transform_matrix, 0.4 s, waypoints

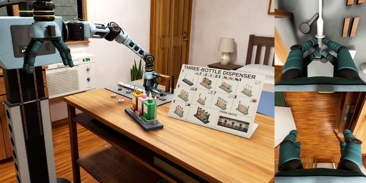R 555 -125 383, 0 0 -100, 0 100 0, 112, tips 19 -66 131, 19 66 131, -19 66 131, -19 -66 131. L 142 760 25, 5 12 -99, -9 -99 -12, 9, tips 19 12 132, 19 -14 132, -19 -10 131, -19 12 131. Base. Camera 1315 -444 548, -70 64 -31, 67 74 1
right matrix: -1.000 0.002 0.000 0.555 0.002 1.000 -0.001 -0.125 0.000 -0.001 -1.000 0.383; gripper: 0.112; thumb: 0.019 -0.066 0.131; index: 0.019 0.066 0.131; middle: -0.019 0.066 0.131; ring: -0.019 -0.066 0.131
left matrix: 0.995 -0.088 0.049 0.142 -0.093 -0.989 0.118 0.760 0.038 -0.122 -0.992 0.025; gripper: 0.009; thumb: 0.019 0.012 0.132; index: 0.019 -0.014 0.132; middle: -0.019 -0.010 0.131; ring: -0.019 0.012 0.131
base: 0.000 0.000 0.000

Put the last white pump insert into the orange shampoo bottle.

right matrix: -1.000 0.002 -0.001 0.555 0.002 1.000 -0.002 -0.125 0.001 -0.002 -1.000 0.383
left matrix: 0.995 -0.088 0.050 0.142 -0.093 -0.989 0.118 0.759 0.039 -0.122 -0.992 0.025; gripper: 0.011; thumb: 0.019 0.014 0.131; index: 0.019 -0.015 0.132; middle: -0.019 -0.005 0.131; ring: -0.019 0.005 0.131
